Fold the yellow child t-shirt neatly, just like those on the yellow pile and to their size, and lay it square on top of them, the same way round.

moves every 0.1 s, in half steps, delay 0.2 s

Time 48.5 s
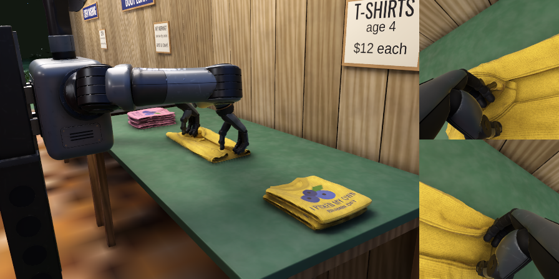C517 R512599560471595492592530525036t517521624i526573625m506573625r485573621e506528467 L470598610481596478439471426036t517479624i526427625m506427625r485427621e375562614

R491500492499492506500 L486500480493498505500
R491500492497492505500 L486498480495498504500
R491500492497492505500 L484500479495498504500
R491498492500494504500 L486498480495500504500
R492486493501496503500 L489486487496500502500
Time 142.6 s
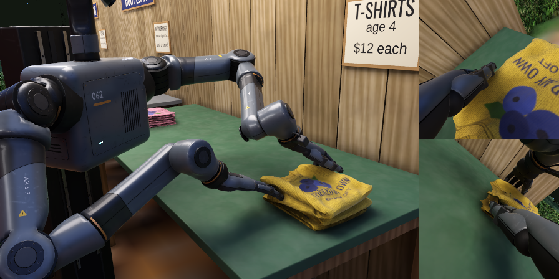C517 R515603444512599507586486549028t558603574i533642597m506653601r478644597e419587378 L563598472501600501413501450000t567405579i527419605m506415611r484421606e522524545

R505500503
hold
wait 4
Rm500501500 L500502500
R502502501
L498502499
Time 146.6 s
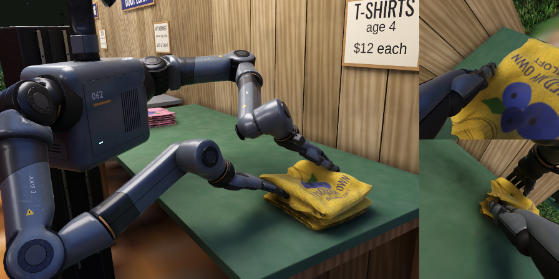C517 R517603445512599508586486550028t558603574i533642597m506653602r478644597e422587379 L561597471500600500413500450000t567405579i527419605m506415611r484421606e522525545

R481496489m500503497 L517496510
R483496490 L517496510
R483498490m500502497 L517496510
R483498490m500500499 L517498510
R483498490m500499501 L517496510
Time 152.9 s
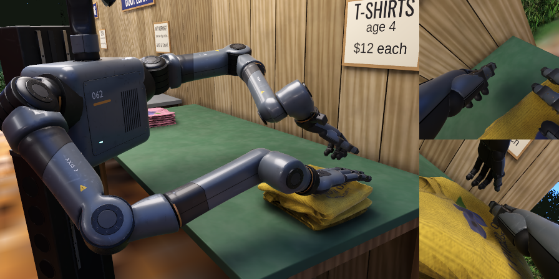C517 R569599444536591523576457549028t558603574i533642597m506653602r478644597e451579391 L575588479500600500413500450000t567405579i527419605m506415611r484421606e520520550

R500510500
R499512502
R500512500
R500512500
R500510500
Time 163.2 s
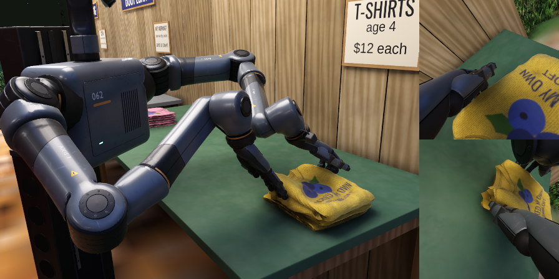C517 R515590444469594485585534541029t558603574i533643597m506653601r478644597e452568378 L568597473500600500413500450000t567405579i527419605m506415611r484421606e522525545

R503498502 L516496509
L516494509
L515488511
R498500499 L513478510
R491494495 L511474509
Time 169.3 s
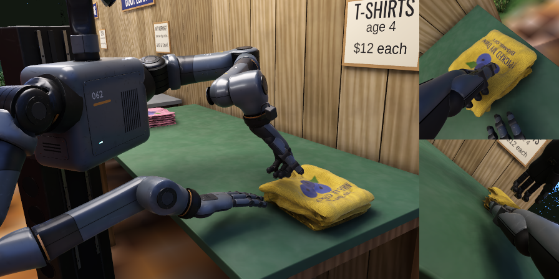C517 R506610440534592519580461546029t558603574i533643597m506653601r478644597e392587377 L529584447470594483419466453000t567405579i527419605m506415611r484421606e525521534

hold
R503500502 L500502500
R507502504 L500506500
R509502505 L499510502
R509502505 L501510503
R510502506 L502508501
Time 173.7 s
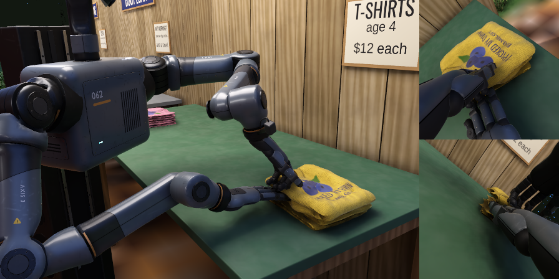C517 R523611449534592520580461546028t558603574i533643597m506653602r478644597e410593385 L529591447471594482418466453000t567405579i527419605m506415611r484421606e525524534

Rm500503496
hold
Rm500503496
L497498501
L497486501
L502476501501500503500
L512474507
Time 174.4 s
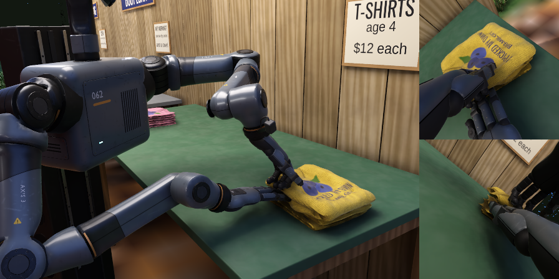C517 R523611449534592520580460546028t558603574i533643597m506652601r478644597e410593385 L529590447471594483418466453000t567405579i527419605m506415611r484421606e525524534

Rm500502499 L521474512
L523474513m500500499
L524478514
L526488515
Rm500501499 L529494517
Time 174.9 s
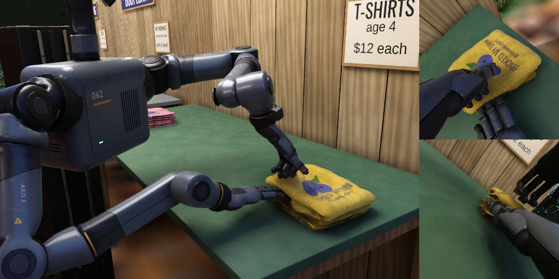C517 R523611449534592520580460546030t558603574i533643597m506655599r478644597e410593385 L533584449470594483419465453000t567405579i527419605m506416611r484421606e525521536

L531496518
Rm500500499 L524504514
L510520506
Rm500500499 L500526500
Rm500501498 L497516498
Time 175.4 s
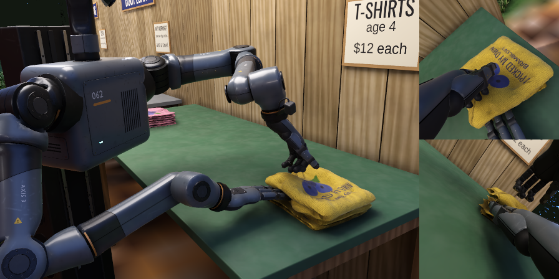C517 R523611449534592520580460546029t558603574i533643597m506654600r478644597e410593385 L540583453470594483419465453000t567405579i527419605m506416611r484421606e524520540

hold
Rm500502497
Rm500502497
Rm500502496 L500502500
Rm500503495 L500506500
Rm500503494 L500510500
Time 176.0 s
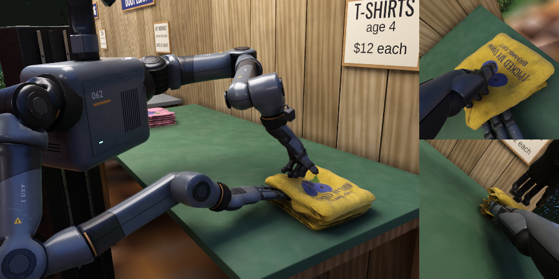C517 R523611449534592520580460546028t558603574i533643597m506651604r478644597e410593385 L540586453470594483419465453000t567405579i527419605m506416611r484421606e524522540

Rm500504493 L498512499
Rm500504492 L498512499501500498500
Rm500505491 L498512499
Rm500504491 L499512497
Rm500502495 L499512497
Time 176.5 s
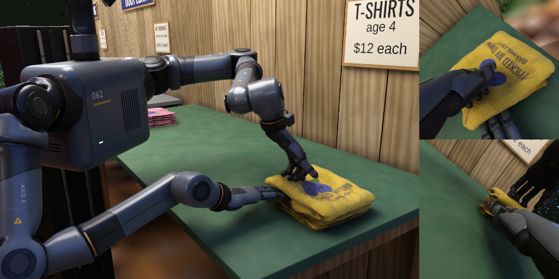C517 R523611449534592520580460546030t558603574i533643597m506655599r478644597e410593385 L539589453470594483418466453000t567405579i527419605m506416611r484421606e524523540

Rm500498501 L498512499
Rm500499502 L498510499
Rm500499502 L498510499
Rm500500502 L500510500m500499501
Rm500499503 L500510500
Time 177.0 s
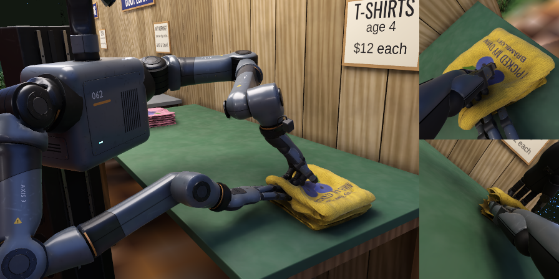C517 R523611449534592520580460546030t558603574i533643597m506655595r478644597e410593385 L539592452470594483418466453000t567405579i527419605m506416610r484421606e524524539

Rm500502500 L500510500
Rm500500502 L500512500e501498503
Rm500499501 L500512500
L498512499m500498501
L498512499
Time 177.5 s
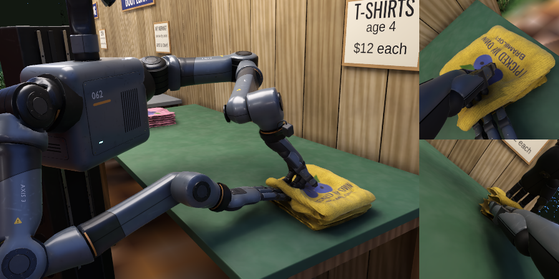C517 R523611449534592520580461546029t558603574i533643597m506653602r478644597e410593385 L539595453471594483418466453000t567405579i527419605m506416611r484421606e524525539

L497514501
Rm500504497 L497514501
Rm500504496 L498514499m500497501
R500500500500500500500m500505494 L500498500
Rm500506493 Lm500497502
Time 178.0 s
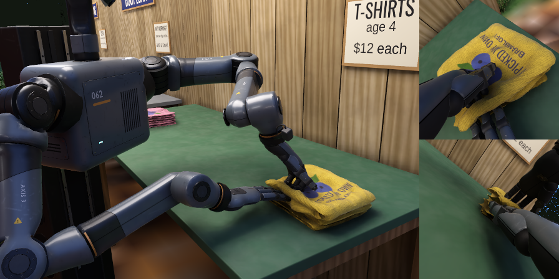C517 R523611449534592520580461546027t558603574i533643597m506650605r478644597e411593385 L539597452471594484418467453000t567405579i527419605m506416610r484421606e525526538

Rm500506492 Lm500497502
Rm500507491
hold
Rm500506491
Rm500506491
Rm500506491
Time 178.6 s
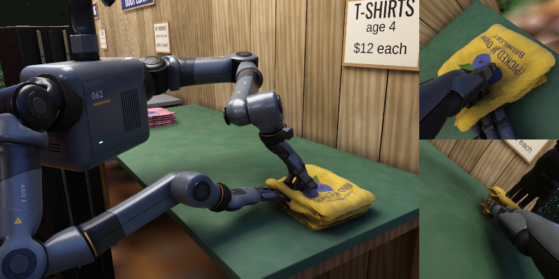C517 R522612449533592519580462546029t558603574i533643597m506653602r478644597e411593385 L539596452471594484418467453000t567405579i527419605m506415611r484421606e525526538

Rm500506490
R495498497m500506489 L497506501
R490498494m500506489 L497508501m500499502
R486498492m500507488 L500510500
R484498491m500507487 L500508500
R482500487m500505488 L500506500497500501500m500499500
R477498487m500502495 L500506500
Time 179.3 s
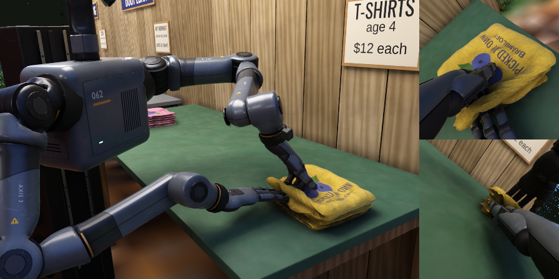C517 R521611448534592520580461546030t558603574i533643597m506656598r478644597e409593384 L539597452471594484418466453000t567405579i527419605m506415612r484421606e525526538

R476498486m500495506 L500506500
R476498486 L499506502499498502500
R476500486
R477498487m500497505 Lm500499500
R477498487 L500502500m500500499
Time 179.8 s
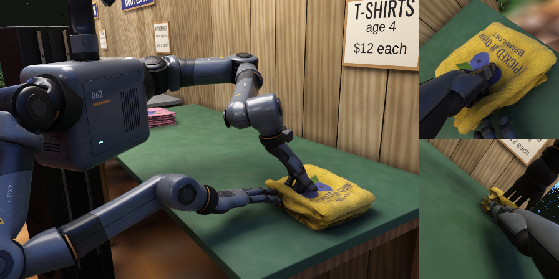C517 R515611445534592520580461546030t558603574i533643597m506656596r478644597e402591381 L539598452471594482418466453000t567405579i527419605m506415611r484421606e524527539

R477496487m500498503
R482486492
R488476497 Lm500499501
R491472499500500500500
R493470500 Li500499499
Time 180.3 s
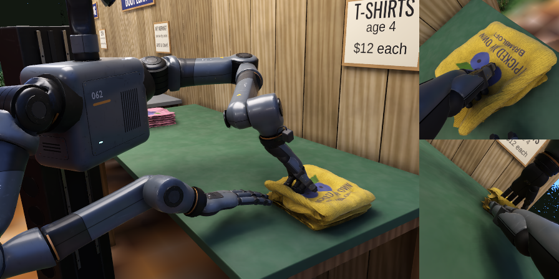C517 R509609441534592520580461546029t558603574i533643597m506653601r478644597e396588379 L539598452471594482419466453000t567405579i527419605m506415610r484421606e524527539

R501468505 Lm500500501
R508468509
R511466513
R514468512 Li500500501
R518482513
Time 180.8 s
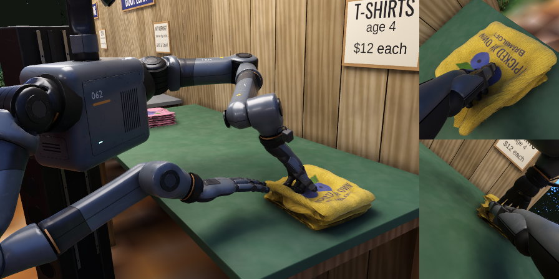C517 R508601442534592520580461546029t558603574i533643597m506653601r478644597e398587377 L539598452471594482419466453000t567405579i527419604m506415611r484421606e524527539

R520494514
R520500514
R520500514
R522502515 Lm500499500
R520500514
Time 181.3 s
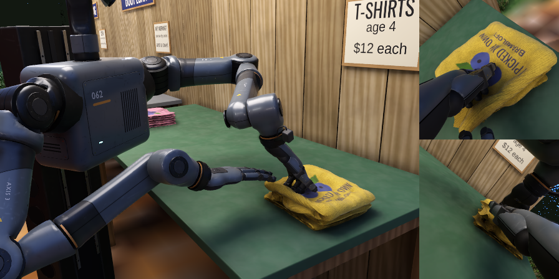C517 R513596446534592520580461546029t558603574i533643597m506653601r478644597e405589379 L539598452471594482419466453000t567405579i527419605m506416611r484421606e524527539

R512500507
hold
hold
hold
R500502500 Lm500499501
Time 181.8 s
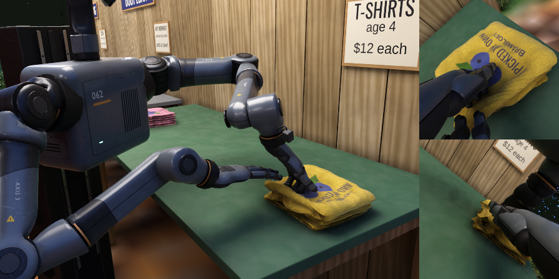C517 R516597449534592520580461546029t558603574i533643597m506653601r478644597e410590381 L539598452471594482419466453000t567405579i527419605m506416611r484421606e524527539

R503508502
R503512502
R503512502
R505510503
R505510503 Lm500499500
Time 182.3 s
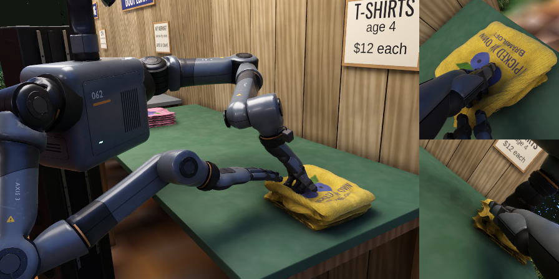C517 R517598449534592520580461546029t558603574i533643597m506653601r478644597e409590381 L539598452471594482419466453000t567405579i527419605m506415611r484421606e524527539

R505510503
R503512502
R503512502
R503510502
R503510502
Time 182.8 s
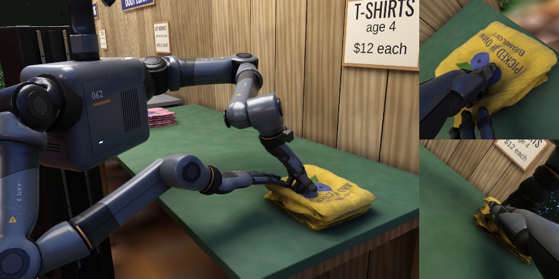C517 R518601449534592520580461546029t558603574i533643597m506653601r478644597e410591382 L539598452471594482419466453000t567405579i527419605m506415611r484421606e524527539

R505510503
R505512503
R505510503
R503510502
R503510502
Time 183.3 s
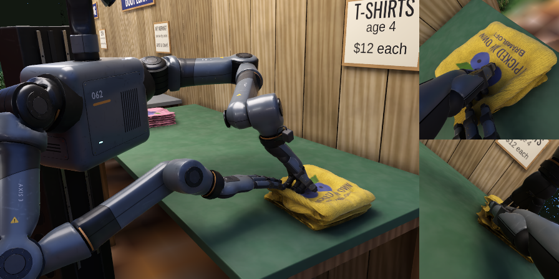C517 R519604450534592520580461546029t558603574i533643597m506653601r478644597e410592383 L539598452471594482419466453000t567405579i527419605m506415611r484421606e524527539

R503512502
R502512501 Lm500499501
R500510500
R500510500
R502510501
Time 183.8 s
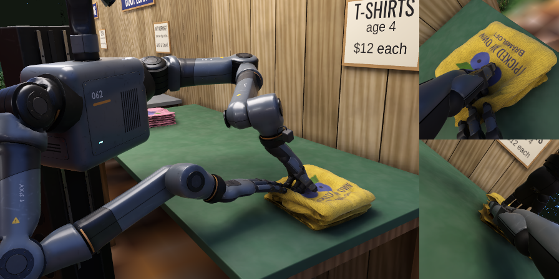C517 R520607451534592520580461546029t558603574i533643597m506653601r478644597e410592384 L539598452471594482419466453000t567405579i527419605m506415611r484421606e524527539

R502510501
R500512500
R500512500 Lm500499500
R500510500
R502510501
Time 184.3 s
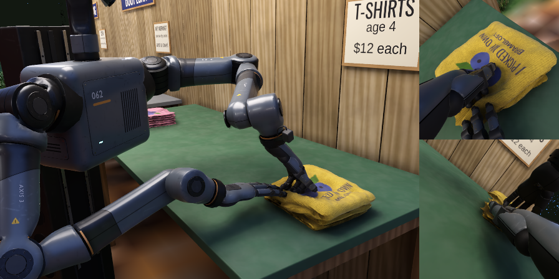C517 R520609451534592520580461546029t558603574i533643597m506653601r478644597e409593385 L539598452471594482419466453000t567405579i527419605m506415611r484421606e524527539

R503512499
R503512499
R500508500m500499501
R500504500
Rm500498502 Lm500501500
